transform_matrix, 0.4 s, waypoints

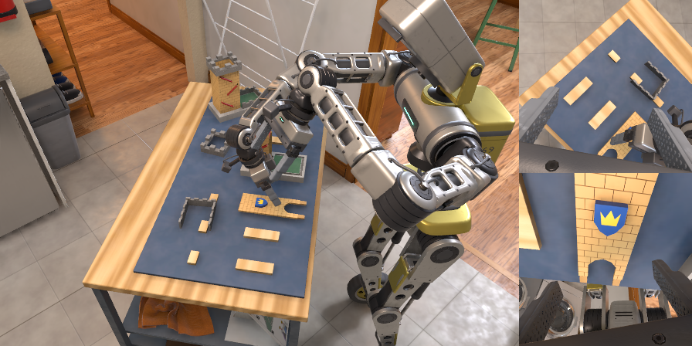R 460 7 89, -43 9 -90, 8 -99 -14, 96. L 495 165 354, 49 11 -86, 33 -94 7, 95. Base. Camera 553 884 1001, -4 -72 -69, -100 6 0
right matrix: 0.900 0.076 -0.429 0.460 0.128 -0.987 0.094 0.007 -0.416 -0.139 -0.899 0.089; gripper: 0.096
left matrix: 0.805 0.328 0.494 0.495 0.317 -0.942 0.109 0.165 0.501 0.068 -0.863 0.354; gripper: 0.095
base: 0.000 0.000 0.000

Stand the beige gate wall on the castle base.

right matrix: 0.880 -0.234 -0.415 0.461 -0.213 -0.972 0.097 0.008 -0.426 0.003 -0.905 0.082
left matrix: 0.805 0.328 0.494 0.495 0.317 -0.942 0.109 0.166 0.501 0.069 -0.863 0.354
